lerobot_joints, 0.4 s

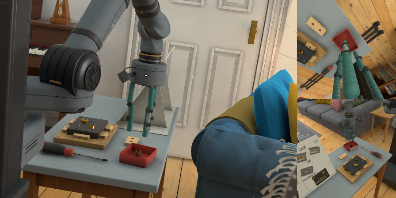R joints 71 -52 35 98 -14 55 -34, 480 -274 99, 0 0 -100, 0 -100 0, 50. Torso joints 676. Camera -883 -416 529, 97 9 -24, 13 -98 12
{"j1.pos": 70.8, "j2.pos": -51.9, "j3.pos": 35.3, "j4.pos": 97.7, "j5.pos": -14.4, "j6.pos": 54.8, "j7.pos": -33.5, "grip.pos": 39, "t1.pos": 676.5}

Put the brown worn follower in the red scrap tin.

{"j1.pos": 68.0, "j2.pos": -48.4, "j3.pos": 29.1, "j4.pos": 93.9, "j5.pos": -18.4, "j6.pos": 67.4, "j7.pos": -38.1, "grip.pos": 47, "t1.pos": 676.4}
